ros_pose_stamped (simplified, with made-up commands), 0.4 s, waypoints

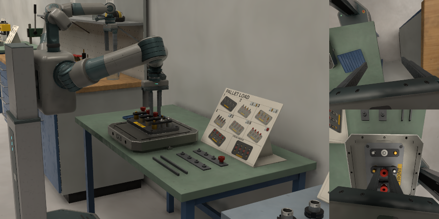R 475 -276 151, 0 0 -100, -99 13 0, 28. L 540 468 394, 0 0 -100, 0 100 0, 128. Base. Camera -513 -2217 703, 46 86 -24, 88 -47 0
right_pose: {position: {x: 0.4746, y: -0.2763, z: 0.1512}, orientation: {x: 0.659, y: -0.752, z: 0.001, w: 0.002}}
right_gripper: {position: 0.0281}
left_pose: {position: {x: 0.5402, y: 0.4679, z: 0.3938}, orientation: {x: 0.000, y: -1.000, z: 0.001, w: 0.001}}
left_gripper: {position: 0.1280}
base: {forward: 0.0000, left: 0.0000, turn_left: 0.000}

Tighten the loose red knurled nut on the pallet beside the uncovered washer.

right_pose: {position: {x: 0.4743, y: -0.2757, z: 0.1513}, orientation: {x: 0.880, y: -0.476, z: 0.000, w: 0.001}}
right_gripper: {position: 0.0431}
left_pose: {position: {x: 0.5403, y: 0.4682, z: 0.3936}, orientation: {x: 0.000, y: -1.000, z: 0.001, w: 0.001}}
